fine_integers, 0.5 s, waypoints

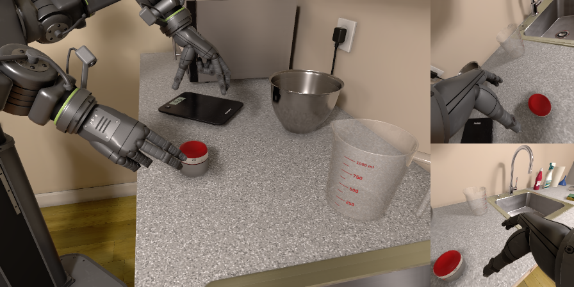R 500 102 1045, 7 64 -76, 99 -10 1, 81, tips 13 -11 103, 20 89 104, 5 90 105, -9 34 56, -18 33 50. L 453 286 1083, -1 -12 -99, -85 -52 7, 81, tips 13 11 103, 20 -89 104, 5 -90 105, -8 -34 56, -18 -33 50. Camera 801 -186 1299, -47 72 -51, 84 55 0
50020,10157,104515,-19193,-17352,-7105,8060,1265,-1060,10321,1988,8891,10431,526,8961,10529,-858,3364,5609,-1761,3318,5030,45337,28582,108294,26410,-14841,733,8060,1268,1060,10322,1985,-8894,10430,526,-8952,10525,-837,-3388,5578,-1768,-3323,5032

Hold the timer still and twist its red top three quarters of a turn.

45304,15427,97651,-16855,-14263,-10083,8060,1252,-1034,10329,1993,8894,10430,480,8961,10528,-865,3393,5595,-1771,3267,5043,46414,23662,101583,29850,-9857,-41,8060,1264,1035,10330,1992,-8898,10428,482,-8954,10525,-844,-3393,5553,-1778,-3270,5040
